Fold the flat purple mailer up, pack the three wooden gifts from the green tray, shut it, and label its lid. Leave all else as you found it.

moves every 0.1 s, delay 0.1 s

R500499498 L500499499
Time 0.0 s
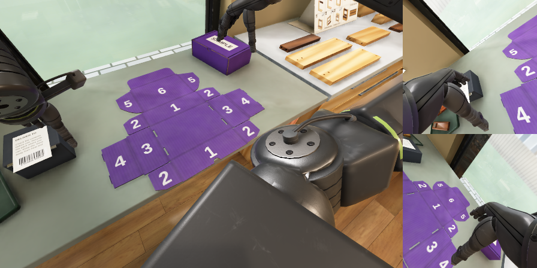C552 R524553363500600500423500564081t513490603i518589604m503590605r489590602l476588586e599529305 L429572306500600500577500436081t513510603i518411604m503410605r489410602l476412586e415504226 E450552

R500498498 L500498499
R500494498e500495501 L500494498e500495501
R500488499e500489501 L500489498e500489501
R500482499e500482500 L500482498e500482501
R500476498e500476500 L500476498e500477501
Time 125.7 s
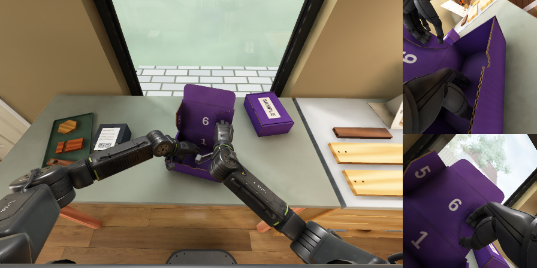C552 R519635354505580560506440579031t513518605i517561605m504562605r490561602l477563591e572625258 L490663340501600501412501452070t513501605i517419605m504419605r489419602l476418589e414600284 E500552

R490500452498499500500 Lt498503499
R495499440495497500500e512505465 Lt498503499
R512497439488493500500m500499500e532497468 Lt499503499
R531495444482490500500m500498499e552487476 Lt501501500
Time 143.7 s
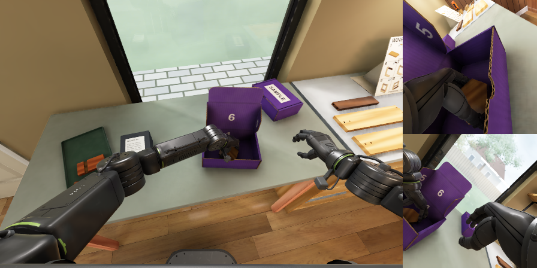C552 R579616326490588546482453586031t513518605i517561605m504561605r490561602l477563591e630569226 L533663349500600500421500439081t513511603i518413605m504411605r489409602l477414587e453601295 E500552

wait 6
L499498499
L499497499
L499494499
L499485498
L498472495
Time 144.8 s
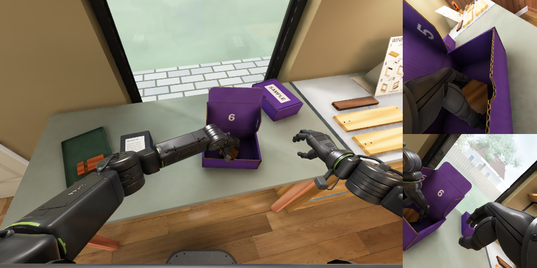C552 R579616326489588546482453586031t513518605i517561605m504561605r490561602l477563591e630569226 L533662349500600500421500439081t513511603i518412605m504411605r489409602l477414587e453601295 E500552

L493453489
L487438481
L473435470
L458442461e442488499
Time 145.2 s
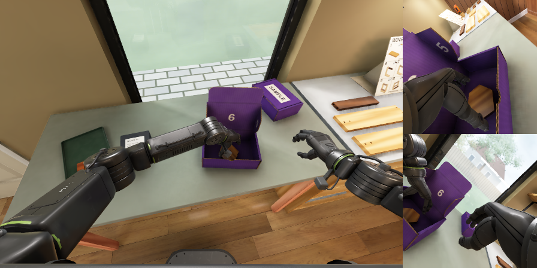C552 R579616326489588546482453586031t513518605i517561605m504561605r490561602l477563591e629569226 L531648346501600500421501439081t513511603i518412605m504410605r489409602l477414587e447599296 E500552

L441457460e432490491
L428470465e426489483
L419483475e424487475
L414491485499499501500e425483469
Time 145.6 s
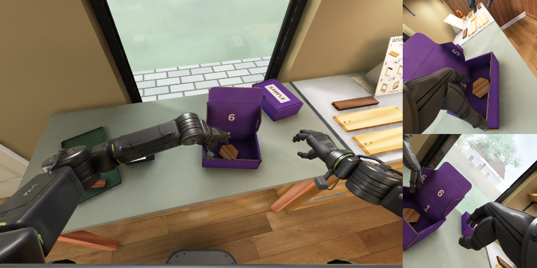C552 R579616326489588546482453586031t513518605i517561605m504561605r490561602l477563591e630569226 L513634335501600501421501439081t513511603i518412605m504410605r489409602l477413586e427596295 E500552

L411497492499496501500e428480463
L410499496499491500500
L411500498499483500500
L412500499499476500500
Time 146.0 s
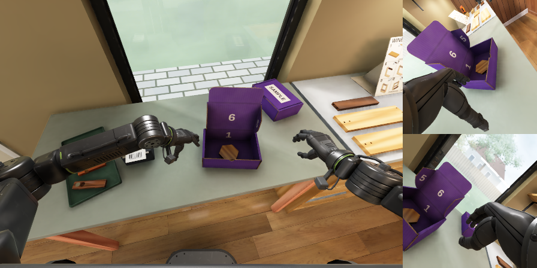C552 R580616326489588546482453586031t513518605i517561605m504561605r490561602l477563591e630569226 L486633332501600501424501434081t513511603i518412605m504410605r489409602l476413586e404590284 E500552

L415499500499471501500
L418499501499469501500
L421499501499468501500
L421500502500468501500
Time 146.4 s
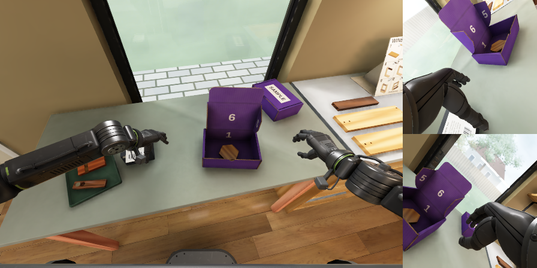C552 R580616326489588546482453586031t513518605i517561605m504561605r490561602l477563591e630569226 L459633333501600500448500415081t513511603i518412605m504410605r489409602l476413586e388584269 E500552

L422500502500467500500
L422500502500467500500
L422499501500467501500
L422500501500467501500
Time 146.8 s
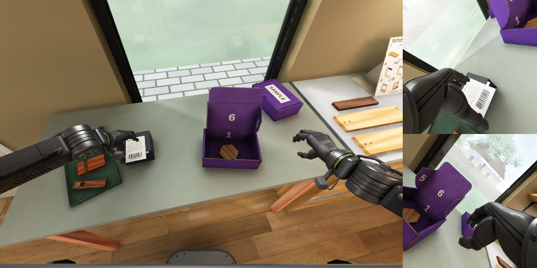C552 R580616326490588546482453586031t513518605i517561605m504561605r490561602l477563591e630569226 L435633333501600500481500402081t513511603i518412605m504410605r489409602l476413586e380576257 E500552

L422501502500467501500
L422504502500467501500
L423515502500468501500
L426526501500469501500
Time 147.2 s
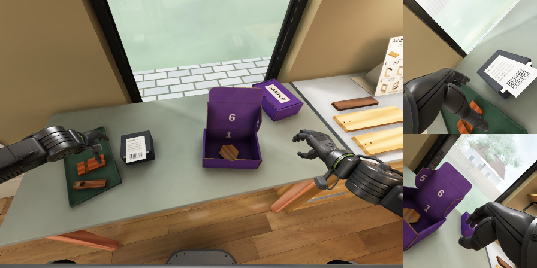C552 R580616326490588546482453586031t513518605i517561605m504561605r490561602l477563591e630569226 L410634334501600500517499401081t513511603i518412605m504410605r489409602l476413586e376568250 E500552

L438532500500474501500
L453532500501480501500e502507503
L471523500501488501500
L486513499
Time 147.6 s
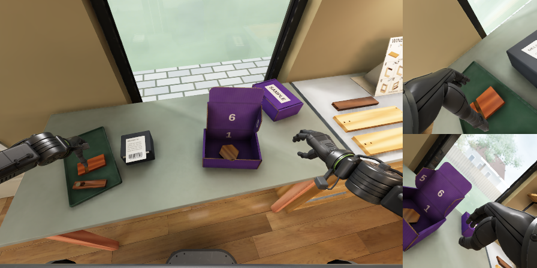C552 R580616326490588546482453586031t513518605i517561605m504561605r490561602l477563591e630569226 L391643335501600500543500410081t513511603i518412605m504410605r489409602l476413586e376569248 E500552

hold
hold
hold
hold
hold
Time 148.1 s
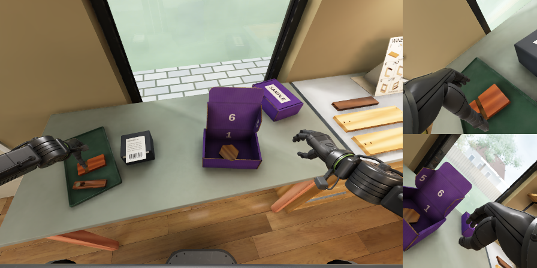C552 R580616326490588546482453586031t513518605i517561605m504561605r490561602l477563591e630569226 L389646335500600500546500411081t513511603i518412605m504410605r489409602l476413586e376569249 E500552

L501500500
hold
hold
L501499499
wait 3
L501505499t500495502i500504501m500505500r500505500l500503502
L501511499
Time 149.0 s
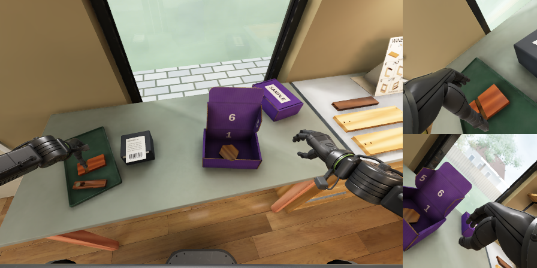C552 R580616326490588546482453586031t513518605i517561605m504561605r490561602l477563591e630569226 L389646335500600500546500411081t513511603i518412605m504410605r489409602l476413586e377569249 E500552

L501519499i500502500m500501500r500505500
L500526499t500490502i500499500m500499500
L501531499t500499500i500496499m500501500
L500532499500499500500t500496501i500497499
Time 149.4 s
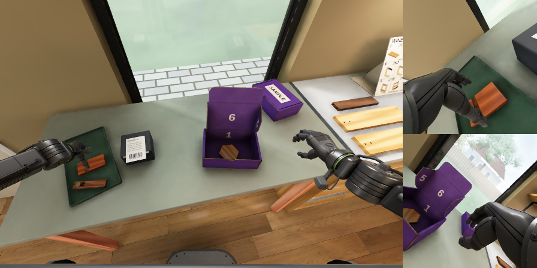C552 R580616326490588546482453586031t513518605i517561605m504561605r490561602l477563591e630569226 L389651335500600500546500411076t513504605i518419607m504413605r489415602l476416588e377572250 E500552

L500528499t500486501i500505501m500506500
L501522499t500502500i500499500m499500500
L501514499500500500500t500495500i500502500m500502500
Lt500510498i500497499m500499500
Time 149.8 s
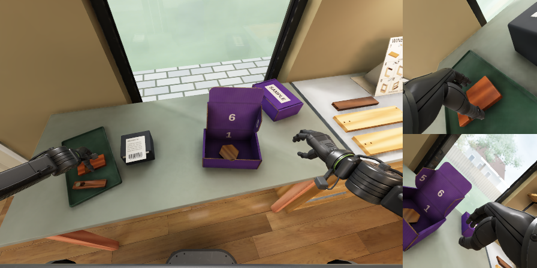C552 R580616326490588546482453586031t513518605i517561605m504561605r490561602l477563591e630569226 L389660335500600500547500412065t513495607i518419607m503417605r489416602l476416588e380578252 E500552

hold
Lm500499500
hold
hold
